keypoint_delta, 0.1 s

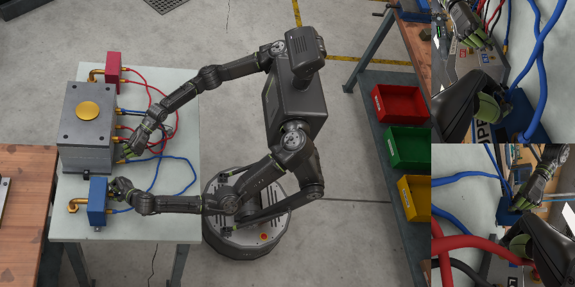R -146 1564 937, -70 70 -15, 4 -17 -98, 0, tips 8 55 120, 19 37 120, 6 48 67, -10 43 56, -22 42 51. L -174 1555 758, -71 70 -4, 5 0 -100, 3, tips 20 -35 123, 16 -60 124, 7 -46 63, -10 -43 56, -22 -42 51. Base. Camera 1620, 12 83 55, 99 -14 0

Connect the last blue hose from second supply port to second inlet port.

R498501500501501500501501500t512529483i505477483m500498498r500500500l501500500 L491500498496495501495495492t499467482i506533482m500500500r500500500l500500499 B500500500
